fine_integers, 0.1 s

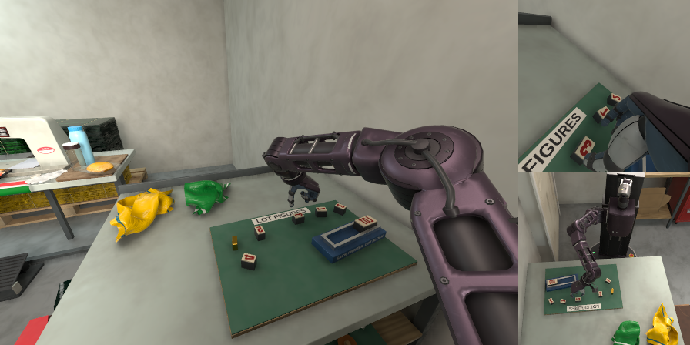R 620 -226 87, 16 4 -99, 25 -97 0, 27, tips 12 12 105, 13 66 106, 6 37 63, -8 34 55, -18 33 50. Base. Camera 142 -18 405, 90 -16 -40, -18 -98 0
62023,-22602,8718,-30843,-3976,-2517,2694,1237,1215,10461,1264,6643,10563,553,3695,6252,-816,3367,5542,-1792,3287,4996,0,0,0

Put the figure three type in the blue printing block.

62064,-22588,8337,-31077,-2642,-2783,2722,1222,1218,10498,1258,6663,10564,553,3692,6186,-817,3367,5507,-1779,3285,4963,-21,-19,0
